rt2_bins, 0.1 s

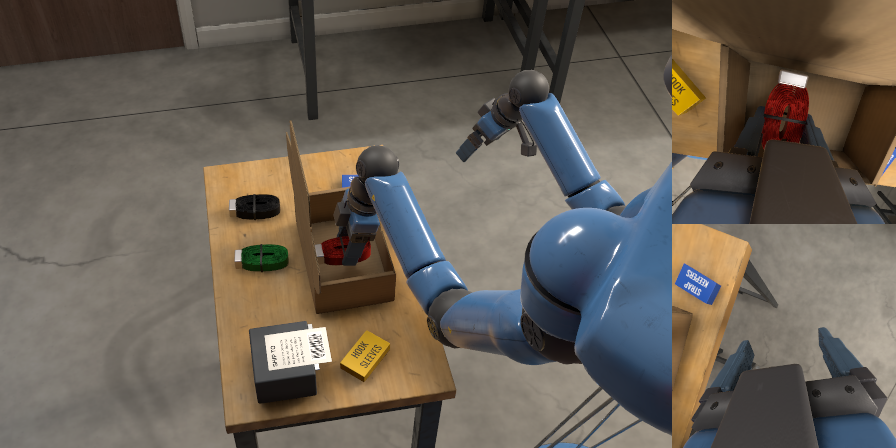R 618 -280 134, 42 0 -91, 0 -100 0, 94. L 616 104 89, 12 23 -97, 87 -50 -1, 51. Base. Camera -180 803 1351, 51 -43 -75, -66 -75 -1

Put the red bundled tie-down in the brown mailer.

0 128 128 128 128 128 128 0 127 128 112 128 128 128 142 128 128 128
